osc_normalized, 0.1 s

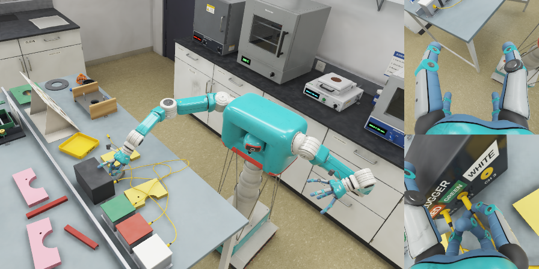R 744 -391 48, 69 -5 -72, -72 5 -69, 67, tips 0 -98 105, 8 0 123, 0 -17 79, -7 0 123. L 237 447 189, 51 -59 -62, -44 -80 40, 126, tips 0 73 123, 73 0 123, 0 -73 123, -73 0 123. Base. Camera 1316 645 1214, -61 -50 -61, -68 73 8

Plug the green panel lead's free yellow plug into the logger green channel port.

[0.009, -0.001, -0.002, 0.000, 0.000, 0.000, -0.07, 0.000, 0.000, 0.000, -0.010, 0.000, -0.005, 0.000, 0.000, 0.000, 0.000, 0.000, 0.000, -0.002, 0.000, 0.000, 0.000, 0.000, 0.000, -1.00, 0.000, 0.000, 0.000, 0.000, 0.000, 0.000, 0.000, 0.000, 0.000, 0.000, 0.000, 0.000, 0.000, 0.000, 0.000]
